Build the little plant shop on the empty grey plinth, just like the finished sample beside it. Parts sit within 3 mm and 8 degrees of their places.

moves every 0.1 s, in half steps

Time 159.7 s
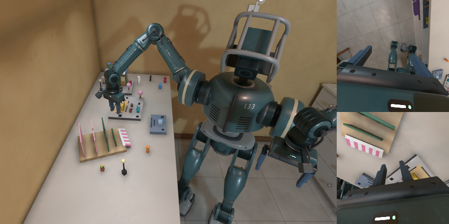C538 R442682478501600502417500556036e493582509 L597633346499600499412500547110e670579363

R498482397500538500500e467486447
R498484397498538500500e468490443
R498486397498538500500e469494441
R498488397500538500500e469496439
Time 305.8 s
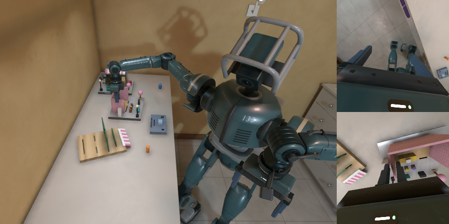C538 R440686513502600501501499600018e512623528 L571633326499600500427499569110e646579323

R496426464500520500500e491506496
R494440449500528500500e478498489
R493456443500534500500e473494485
R492472438500536498500e473504485
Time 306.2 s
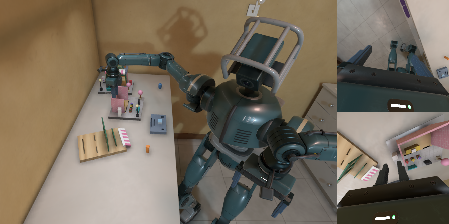C538 R438671503501600501521498598025e508624526 L571633326499600500427499569110e646579323

R492480438500536498500
R492488438500536500500
R492492438500538500500
R492494437500538500500
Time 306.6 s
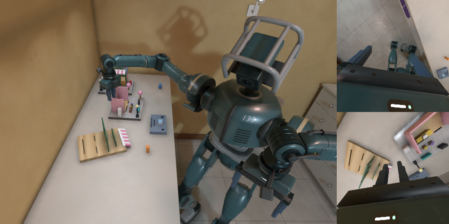C538 R436668490501600501547498588025e501624523 L571633326499600500427500569110e646578323

R492498438500536500500
R491500440500536500500
R492502438500536500500
R494504439500536500500
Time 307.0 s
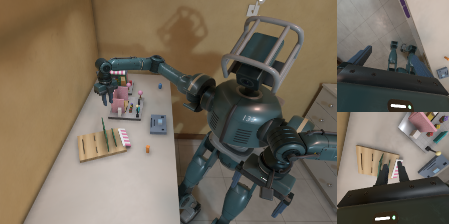C538 R434668476501600502569498573025e494625517 L571633326499600500427499569110e646578323

R494506437500536500500
R492512438500536500500
R491520440500536500500
R492532445498534500500
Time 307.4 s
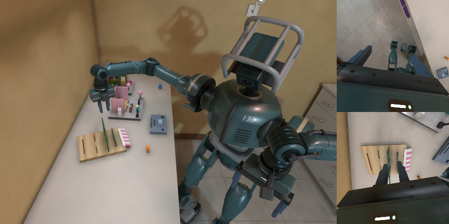C538 R433671463501600502586498552025e488627511 L571633326499600500427499569110e646578323

R495540452500528500500
R497542469500518500500
R497536485500510500500
R499520496
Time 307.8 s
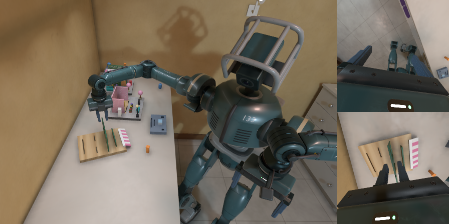C538 R432679456502600502592498538025e484628507 L571633326499600500427499569110e646578323

R500506500
hold
hold
R497522503500500502500
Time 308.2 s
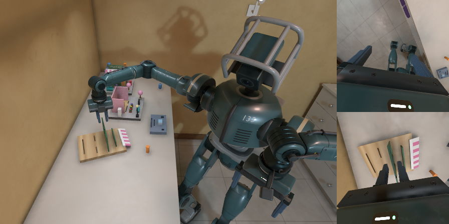C538 R432680456501600502592498538025e484628507 L571633326499600500427499569110e646578323

R497542505
R497544503500500502500
R500534500
R500524498
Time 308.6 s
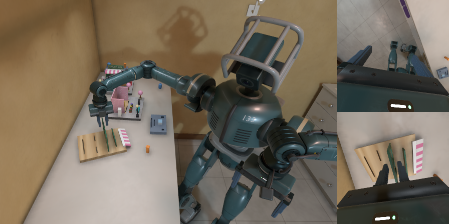C538 R431688457500600501592499538025e485629508 L571633326499600500427499569110e646578323

R500516500
R500508500
hold
hold
